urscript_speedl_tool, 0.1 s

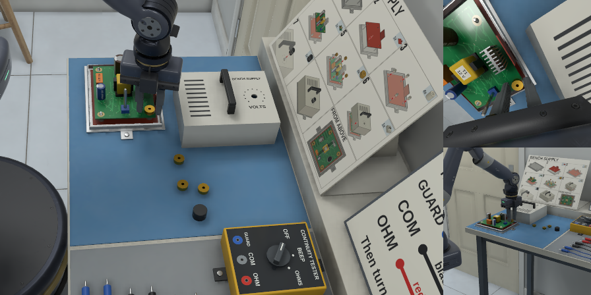R -35 847 844, 0 100 0, 100 0 -7, 27. Base. Camera 886, 10 74 66, 99 -13 0

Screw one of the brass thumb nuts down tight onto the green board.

speedl(in_tool([0.000, 0.000, 0.000, 0.00, 0.00, -0.36]), a=5)
rq_move(255)
set_base([0.000, 0.000, 0.00])
